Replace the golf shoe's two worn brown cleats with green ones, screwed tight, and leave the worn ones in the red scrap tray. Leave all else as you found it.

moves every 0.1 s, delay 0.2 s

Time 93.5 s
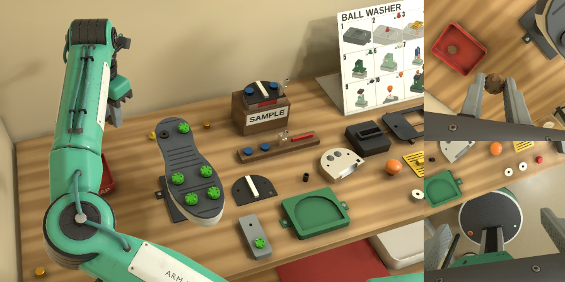C546 R617635424499600500599501513110e696623399 L442675432501600500584499446023e451644342

L476543499500488501500
L484546499500487500500e494516499
L490546499501487500500e494515499
L495544499501488500500e495515499
L498539499500488500500
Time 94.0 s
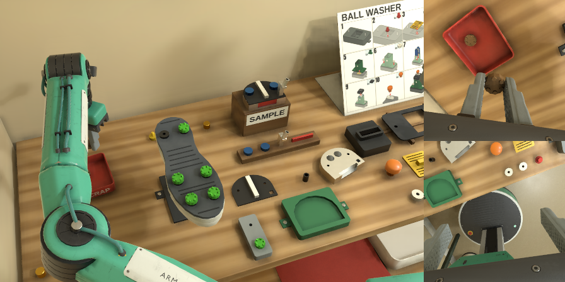C546 R617635423499600500599501513110e696623399 L427696432500600499595500468023e448652342

L500530500500488500500
L501521499500490500500
L501513499501493500500
L501505499501496501500
hold
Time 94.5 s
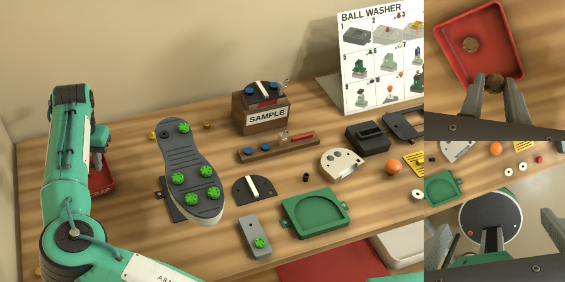C546 R617635424499600500599501513110e696623399 L426714432500600500599500488023e446658341

L501498499500500500500
hold
L501500500
L501505501
L501512502
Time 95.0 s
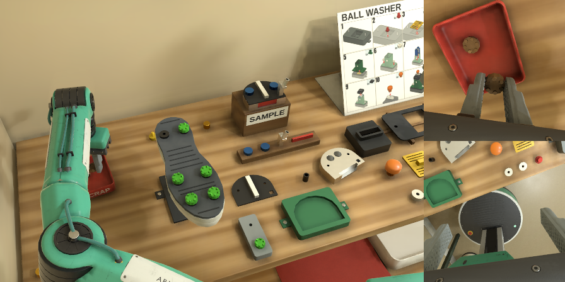C546 R617635423499600500599501513110e696623399 L426715432500600500600500490023e446659341

L500519503
L500524502
L500523501e501506507
L501518499e501503505
L502511499
